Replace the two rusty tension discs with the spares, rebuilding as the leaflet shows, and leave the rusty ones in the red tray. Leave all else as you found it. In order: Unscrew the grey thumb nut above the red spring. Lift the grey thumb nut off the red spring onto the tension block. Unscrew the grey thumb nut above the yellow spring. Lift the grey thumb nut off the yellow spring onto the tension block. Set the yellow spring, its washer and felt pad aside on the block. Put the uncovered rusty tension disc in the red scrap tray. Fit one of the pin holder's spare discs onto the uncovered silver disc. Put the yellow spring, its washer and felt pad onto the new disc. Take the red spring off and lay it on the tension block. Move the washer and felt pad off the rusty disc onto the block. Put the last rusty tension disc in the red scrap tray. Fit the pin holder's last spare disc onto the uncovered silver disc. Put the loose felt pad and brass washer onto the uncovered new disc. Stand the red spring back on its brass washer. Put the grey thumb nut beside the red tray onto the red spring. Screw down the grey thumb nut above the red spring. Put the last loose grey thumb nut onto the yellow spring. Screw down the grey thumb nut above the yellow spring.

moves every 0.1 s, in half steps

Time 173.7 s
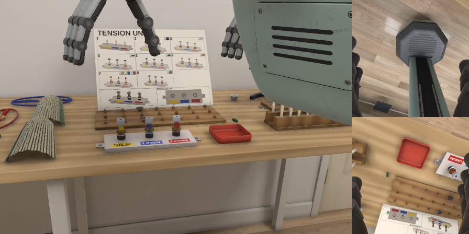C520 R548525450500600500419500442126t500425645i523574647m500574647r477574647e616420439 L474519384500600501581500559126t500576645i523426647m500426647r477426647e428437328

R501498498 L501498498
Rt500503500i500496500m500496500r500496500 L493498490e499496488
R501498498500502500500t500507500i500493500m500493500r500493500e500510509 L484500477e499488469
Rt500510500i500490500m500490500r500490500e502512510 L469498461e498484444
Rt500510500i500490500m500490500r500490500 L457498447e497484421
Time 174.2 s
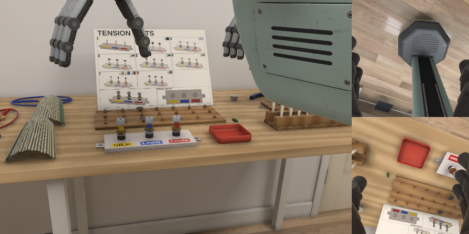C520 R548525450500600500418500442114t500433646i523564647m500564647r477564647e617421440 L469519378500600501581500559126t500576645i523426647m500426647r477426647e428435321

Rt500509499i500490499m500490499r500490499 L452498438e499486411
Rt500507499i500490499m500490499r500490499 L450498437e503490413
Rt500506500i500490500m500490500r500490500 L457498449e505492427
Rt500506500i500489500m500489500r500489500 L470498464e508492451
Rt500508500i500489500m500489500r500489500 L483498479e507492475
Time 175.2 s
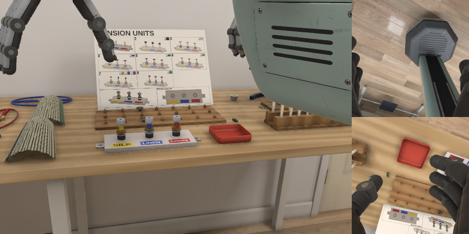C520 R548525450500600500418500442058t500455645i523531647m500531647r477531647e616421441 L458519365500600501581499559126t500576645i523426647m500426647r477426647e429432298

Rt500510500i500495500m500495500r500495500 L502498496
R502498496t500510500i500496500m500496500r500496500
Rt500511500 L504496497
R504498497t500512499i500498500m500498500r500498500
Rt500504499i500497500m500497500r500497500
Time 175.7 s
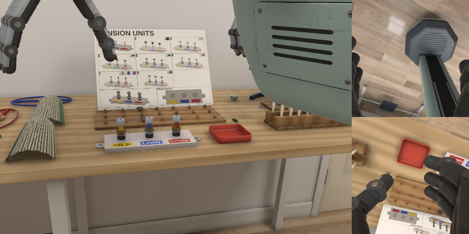C520 R548525449500600500418500442038t500469645i523526647m500526647r477526647e617421440 L458518365500600501581499559126t500576645i523426647m500426647r477426647e429432298

Rt500512496i500492498m500492498r500492498
Rt500502500i500499500m500499500r500499500 B501500500
Rt500506500i500499500m500499500r500499500 L501500498 B509501500
Rt500499502i500504501m500504501r500504501 B523501500
Rt500499501 B533502500
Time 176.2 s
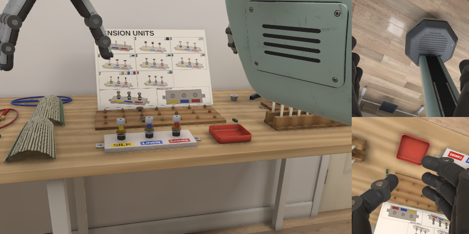C520 R545524453500600501418500442031t500475645i523523646m500523646r477523646e614421444 L455518368500600501581499559126t500576645i523426647m500426647r477426647e426432301

B536502499
B532502499
B518501500
hold
R512490484
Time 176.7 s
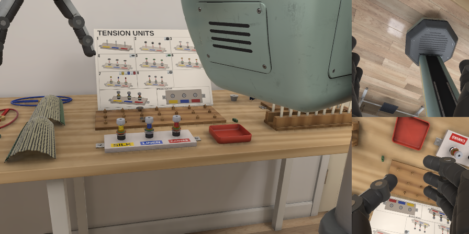C520 R537525463500600500418500443033t500474645i523525647m500525647r477525647e606421454 L447519378500600501581499559126t500576645i523426647m500426647r477426647e418432311

hold
hold
hold
hold
hold
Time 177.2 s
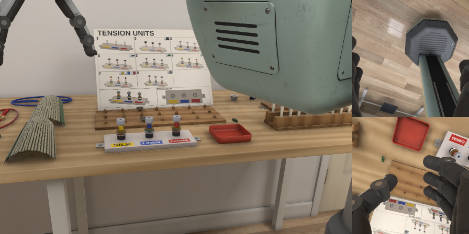C520 R537525463500600500418500443033t500474645i523525647m500525647r477525647e606421454 L447519379500600500581499559126t500576645i523426647m500426647r477426647e418432311

hold
hold
hold
R500480500e505504503
R500460500e513506500
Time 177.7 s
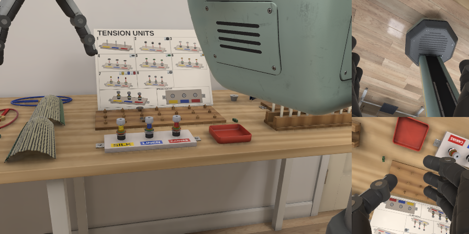C520 R537522462500600500418500442033t500474645i523525647m500525647r477525647e607421454 L447519378500600501581499559126t500576645i523426647m500426647r477426647e418432311

R503452499e511498494
R504456497
R501474498
R501492498
hold
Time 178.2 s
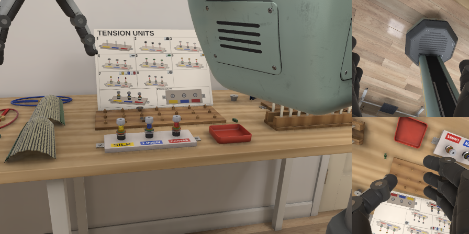C520 R537514462500600500418500442033t500474645i523525647m500525647r477525647e609420452 L447519378500600501581499559126t500576645i523426647m500426647r477426647e418432311

hold
hold
hold
hold
R502498501500502500500
R506496505499506502500
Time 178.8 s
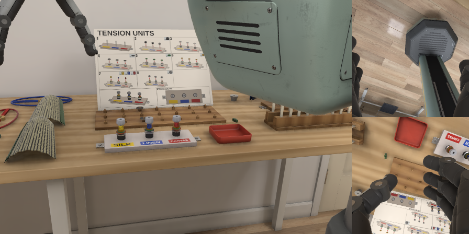C520 R537514462500600500418500443033t500474645i523525647m500525647r477525647e609420452 L447519378500600501581499559126t500576645i523426647m500426647r477426647e418432311

R512494508501510503500
R515490509501512503500
R518488513500516504500e522500490
R521486516502520505500e526500486
R525484518501522507500e533504487
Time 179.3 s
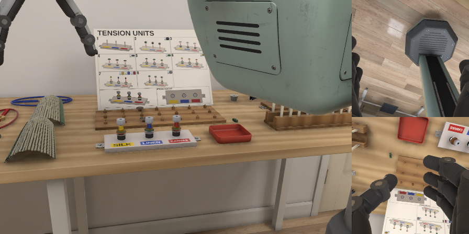C520 R541512466497600501411497455033t500474645i523525647m500525647r477525647e615421450 L447519378500600501581499559126t500576645i523426647m500426647r477426647e418432311

R526484519498526508500e539508487
R530484521498530508500e542510486
R533484520498532510500e544514485
R534484518497534512500e550518483
R536486517494536513500e551524484
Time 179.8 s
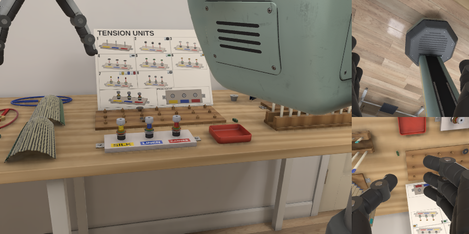C520 R549508472487599501402488482033t500474645i523525647m500525647r477525647e629425445 L447519378500600501581499559126t500576645i523426647m500426647r477426647e418432311

R535488514493536515500e551530484
R533490513491538515500e551534484
R533492511489540515500e551540486
R527496508486538516500e548544487
R522500504483538518500e547552489
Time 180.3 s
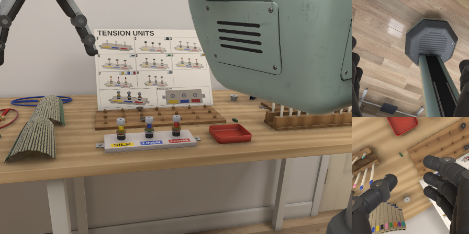C520 R557506476472596498406473519033t500474645i523525647m500525647r477525647e644436441 L448519378500600501581499559126t500576645i523426647m500426647r477426647e418432311

R517502501480538519500e543560493
R510506498480536519500e537564495
R501508494476532518500e532566502
R492508489474530519500e523568507
R482510487471526520500e517572510
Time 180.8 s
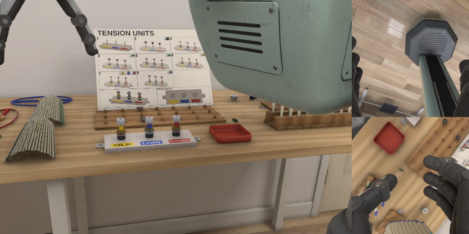C520 R558508475453588490424466555033t500474645i523525647m500525647r477525647e654455440 L448518378500600501581499559126t500576645i523426647m500426647r477426647e418432311

R473510483469522519500
R460510481469518519500e497580525
R441510479468512521500e482588538
R424508478468504522500e466596550
R413508473468496521500e450588556
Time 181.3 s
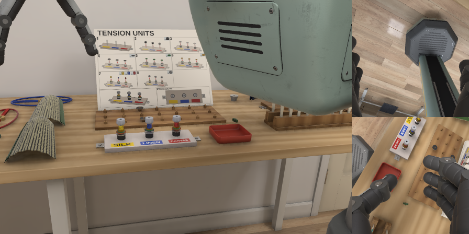C520 R544510470435571473439473574033t500474645i523525647m500525647r477525647e651478449 L448518378500600501581500559126t500576645i523426647m500426647r477426647e418432311

R408514470475490517500e438572557
R409526469484486510500e431558554
R412538466492482507500e428544550
R418540464498480504500e429526544
R419542460500480500500e422520543
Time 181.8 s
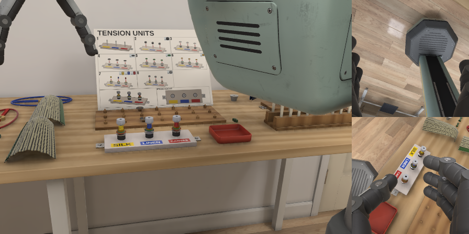C520 R519519461435560453430478568033t500474645i523525647m500525647r477525647e632492463 L448519378500600501581500559126t500576645i523426647m500426647r477426647e418432311

R423542457504480497500e419510542
R427542453506478496500e418500539
R433542454510478493500e418488535
R441542455513478491500e415480531
R450544457516478490500e418476524
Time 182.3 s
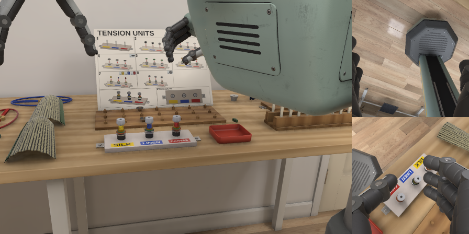C520 R500531450450566445416478550033t500474645i523525647m500525647r477525647e610491473 L447519378500600501581500559126t500576645i523426647m500426647r477426647e418432311

R458546463518480489500e419466522
R465546471521480488500e423462515
R474546479523480489500e426458512
R482544487524482487500e429454506
R488540497525484485500e430450503
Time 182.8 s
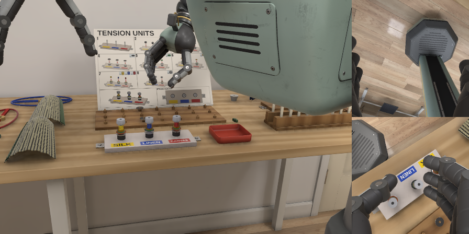C520 R491545443469581451406481529033t500474645i523525647m500525647r477525647e589480477 L447519378500600501581500559126t500576645i523426647m500426647r477426647e418432311

R494538508526486486500e436452499
R500536515526488488500e443450494
R503530521526488488500e447446491
R507526528526488488500e452452489
R508520535527490488500e455458488
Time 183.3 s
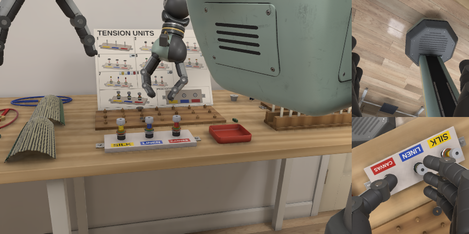C520 R491555448485594469402489513033t500474645i523525647m500525647r477525647e574467476 L447519378500600501581499559126t500576645i523426647m500426647r477426647e418432311

R511516538525492489500e462456487
R512512536522494490500e463462485
R513508539522494490500e467466485
R512502536519494491500e474466486
R511500534517496492500e475472486
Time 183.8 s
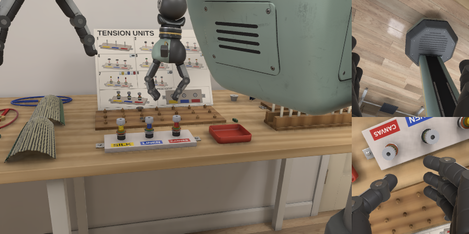C520 R494558460496599489400496505033t500474645i523525647m500525647r477525647e566456472 L447519378500600501581499559126t500576645i523426647m500426647r477426647e418432311

R509500528516498494500e479478488
R507498523512498497500e485484491
R507498519508498497500e488488492
R508498512506498496500
R504496506
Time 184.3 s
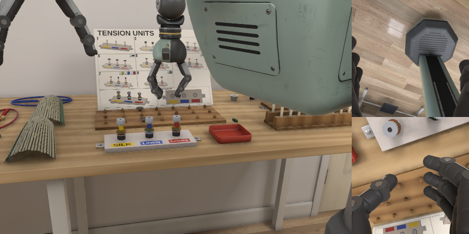C520 R496558466500600499400500503033t500474645i523525647m500525647r477525647e562451470 L447519378500600501581499559126t500576645i523426647m500426647r477426647e418432311

hold
R503500499
hold
hold
R503498499
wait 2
R502498501
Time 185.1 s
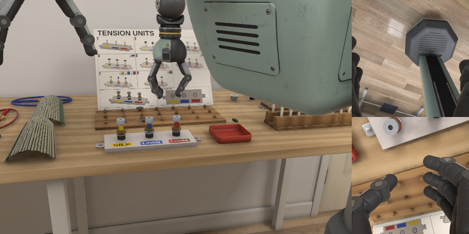C520 R496558467500600500400500503033t500474645i523525647m500525647r477525647e562451470 L447519378500600501581499559126t500576645i523426647m500426647r477426647e418432311

hold
hold
R510502483
R518506462
R524510443
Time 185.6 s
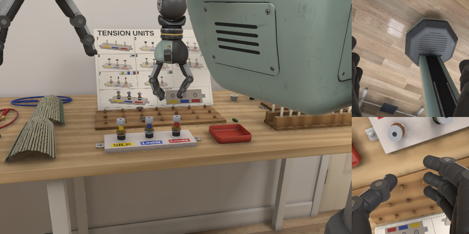C520 R497558463500600500400500503033t500474645i523525647m500525647r477525647e563452470 L447519378500600501581499559126t500576645i523426647m500426647r477426647e418432311

R528512431
R523510440e499504502
R518506457e496498498
R510502478
hold
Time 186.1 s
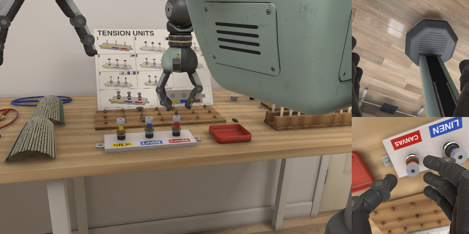C520 R502561450500600500400500503033t500474645i523525647m500525647r477525647e564452470 L447519378500600501581499559126t500576645i523426647m500426647r477426647e418432311

hold
hold
hold
R497520505
R495540511
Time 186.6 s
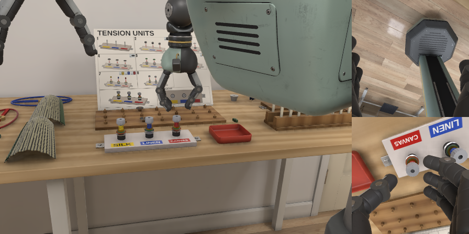C520 R502563451500600500400500503033t500474645i523525647m500525647r477525647e563453470 L447519378500600501581499559126t500576645i523426647m500426647r477426647e418432311

R498546508
R501538503t500502500i500498500m500498500r500498500
R500520500t500505500i500495500m500495500r500495500
R503506499t500509500i500492500m500492500r500492500
Rt500510500i500490500m500490500r500490500
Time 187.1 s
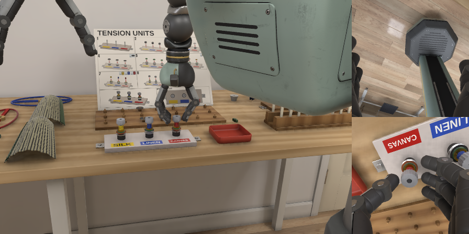C520 R501571452500600500400500502025t500477645i523521647m500521647r477521647e561459471 L447519378500600501581499559126t500576645i523426647m500426647r477426647e418432311

R503498499t500504499i500498500m500498500r500498500
Rt500501500i500499500m500499500r500499500
Ri500498500r500498500
Rt500505498i500497499m500497499r500497499
Rt500511496i500495498m500494498r500495498
R503498499502494501500t500516493i500493497m500491497r500493497
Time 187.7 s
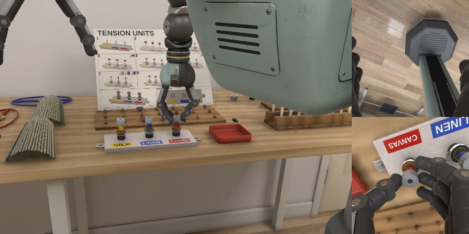C520 R501571452500600500400500502017t500482645i523514646m500517647r477514646e561459471 L447519378500600501581499559126t500576645i523426647m500426647r477426647e418432311

R501498498501454503500t500516494i500494498m500491497r500494498e494486495
R500498500499410502500m500490497
R498496499500392500500t500513495m500489497
R499498497500388500500i500498500m500487496r500498500e484476488
R499498497499388502500e494490495
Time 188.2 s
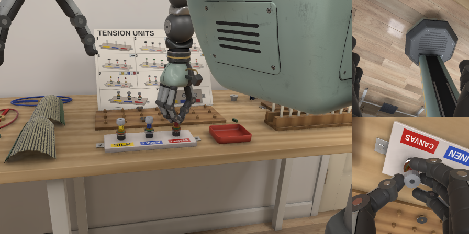C520 R502571452500600500426500433016t500485644i523508644m500518647r477508644e559454469 L447519378500600501581499559126t500576645i523426647m500426647r477426647e418432311

R499496497499388502500
R502498496502388501500t500513495e498502499
R502498496502386501500i500499500m500486496r500499500
R502498496500388500500e497504501
R502498496500388500500e499504502
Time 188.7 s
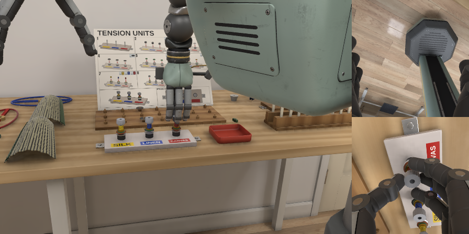C520 R501571452500600500523500403015t500485644i523507644m500518647r477507644e559454469 L447519378500600501581499559126t500576645i523426647m500426647r477426647e418432311

R504498497502388501500
R505498498502388501500t500511495i500501500r500501500e500500500
R505498498500388500500t500510496m500487495
R505498498500390500500m500488496e501506503
R504498500502388501500
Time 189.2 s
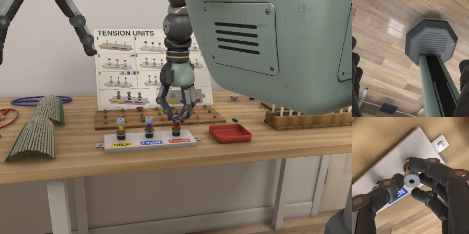C520 R501571452500600500596500472016t500484645i523507644m500518647r477507644e558453469 L447519378500600501581499559126t500576645i523426647m500426647r477426647e418432311

R506498501501388503500e502502501
R505498503502390501500e502500501
R505498503502388501500e498500499
R504498502500388500500e501504503
R503498504500388500500
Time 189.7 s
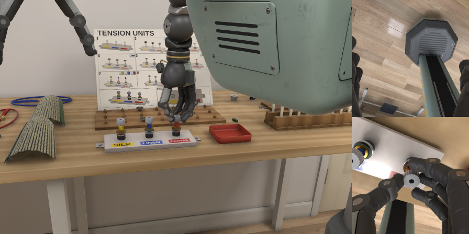C520 R501571451500600500571500571016t500484645i523507644m500518647r477507644e558453469 L447519378500600501581499559126t500576645i523426647m500426647r477426647e418432311

R503498504501390503500e502502501
R503498504501390503500t500508497m500491497
R503498504502390501500t500503499m500497499
R501498503502396501500t500499500m500501500
R501498503500436500500i500501500r500501500
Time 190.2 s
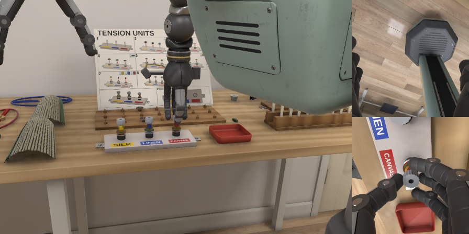C520 R501571451500600500476500597018t500483645i523507644m500518647r477507644e557450467 L447519378500600501581499559126t500576645i523426647m500426647r477426647e418432311

R501498503500486500500i500502500m500501500r500502500
R502498501500546500500t500500499m500501500
R504498502500594500500t500498499i500504500m500504500r500504500
R502500501500614500500t500494499i500510501m500506499r500510501
R502500501500618500500t500493500i500511502r500511502
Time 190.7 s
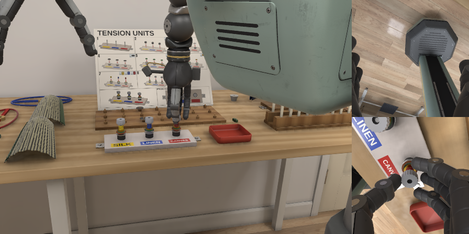C520 R501570452500600500524500597025t500479645i523512644m500522647r477512644e559454469 L447519378500600501581499559126t500576645i523426647m500426647r477426647e418432311

R503498499500618500500i500510502m500502500r500510502
R503498499500618500500t500498500m500499500e509524509
R503500499500618500500i500504501m500499500r500504501
R503498499500618500500
R503498499498618499500
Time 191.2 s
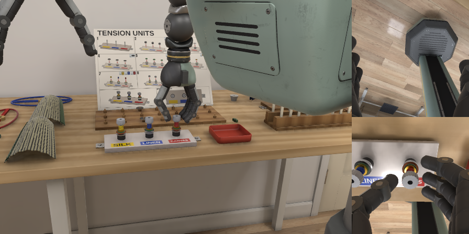C520 R501570452500600500598500520031t500475645i523522646m500523647r477522646e562461472 L447519378500600501581499559126t500576645i523426647m500426647r477426647e418432311

R501500498498616499500e506524507
R501500498500618500500
R503498499501618498500
R503498499500618500500e504518502
R500498500500618500500
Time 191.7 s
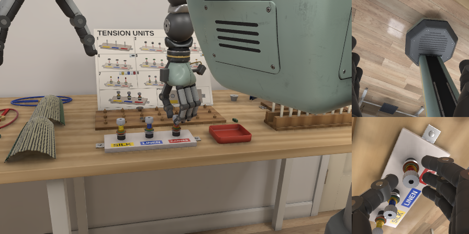C520 R501570452500600500561500421030t500475645i523523646m500523647r477523646e564467474 L447519378500600501581499559126t500576645i523426647m500426647r477426647e418432311

R503498499498618499500e500512500
R503498499498618499500e496500498
R503500499500616500500
R503500499500618500500e499502502
R503500499498616499500e496494498
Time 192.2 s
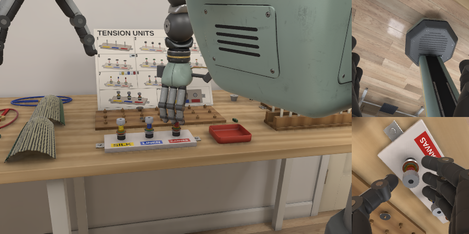C520 R502571452500600500456500410030t500475645i523523646m500523647r477523647e565469474 L447519378500600501581499559126t500576645i523426647m500426647r477426647e418432311

R500498500500618500500
R503500499500616500500e498500499
R503496499500618500500
R503498499498620499500e500504500
R503500499498616499500t500501500i500498500m500498500r500498500e495494497
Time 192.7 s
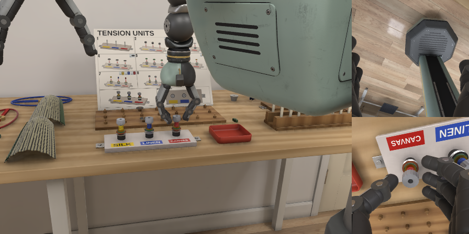C520 R502571452500600500400500500030t500475645i523523646m500523647r477523647e565469474 L447519378500600501581499559126t500576645i523426647m500426647r477426647e418432311

R500498500500618500500t500504500i500495500m500495500r500495500
R501498498500608500500t500508500m500492500e505512504
R503500499500568500500t500510500i500495500m500495500r500495500
R502498501500524500500t500504500i500495500m500495500r500495500
Rt500499500i500495500m500496500r500495500
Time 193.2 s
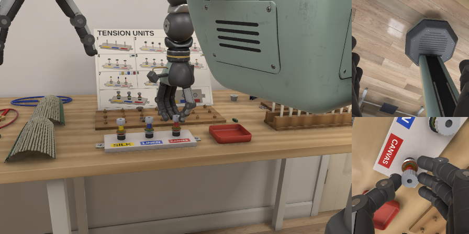C520 R501570452500600500428500569018t500481645i523517647m500517647r477517647e565470474 L447519378500600501581499559126t500576645i523426647m500426647r477426647e418432311

Rt500503498i500499499m500498499r500499499
Rt500510496i500498498m500495498r500498498
Rt500517494i500495498m500493497r500495498
Rt500517494i500495498r500495498
R500500500t500515494m500492497
Ri500497499m500489496r500497499
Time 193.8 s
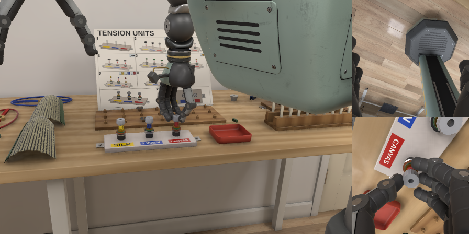C520 R502571452500600500427500569016t500484644i523510644m500517647r477510644e565471474 L447519378500600501581499559126t500576645i523426647m500426647r477426647e418432311

Rt500513495
Ri500499500r500499500
hold
R497498501502474501500
R497498501501426503500
R499498502499392502500e492476494
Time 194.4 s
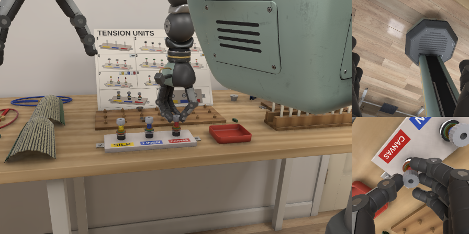C520 R502571452500600500408500538016t500484644i523509644m500517646r477509644e565470474 L447519378500600501581499559126t500576645i523426647m500426647r477426647e418432311

R499498502500382500500
R498498499502382501500
R498498499501380503500t500513495m500488496e488476492
R498498499499380502500
R499498497500382500500
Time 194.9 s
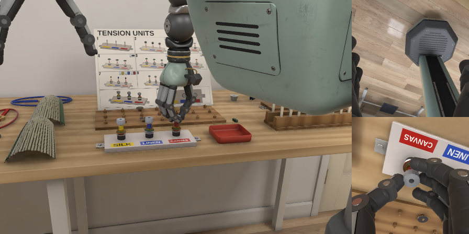C520 R501570452500600500425500434016t500484644i523509644m500518647r477509644e563463473 L447519378500600501581499559126t500576645i523426647m500426647r477426647e418432311

R499498497502382501500e486476491
R501498498502380501500
R502498496500378500500e487474490
R502498496500382500500
R502498496500382500500e485476489
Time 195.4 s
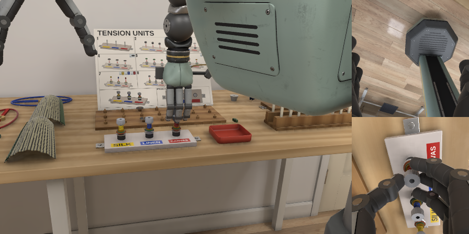C520 R501570452500600500527500404016t500485644i523509644m500518647r477509644e560456470 L447519378500600501581499559126t500576645i523426647m500426647r477426647e418432311

R504500497500382500500i500499500m500486495r500499500
R504500497499382502500e486474487
R505498498501382503500
R504498500502380501500
R504500500502384501500e494494495
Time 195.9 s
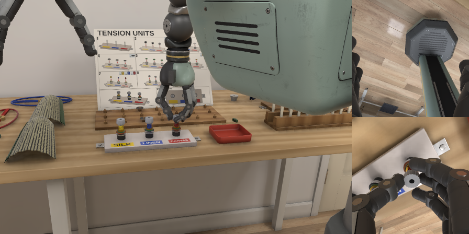C520 R501570452500600500598500483016t500484644i523508644m500518647r477508644e556449467 L447519378500600501581499559126t500576645i523426647m500426647r477426647e418432311

R504500500500384500500e501504503
R505498503500382500500e501504503
R504500502502384501500e499504502
R504500502501382503500e500502500
R503498504501384503500e502502501
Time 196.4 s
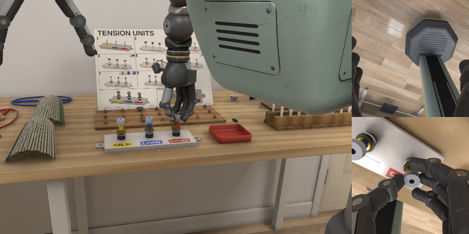C520 R501570451500600500559500581016t500484644i523508644m500518647r477508644e556449467 L447519378500600501581499559126t500576645i523426647m500426647r477426647e418432311

R503498504502384501500e500502500
R503500504502382501500t500507498m500493498
R501498503500382500500t500501500m500500501
R501498503499410502500t500499500i500501500m500501500r500501500
R501500503499456502500
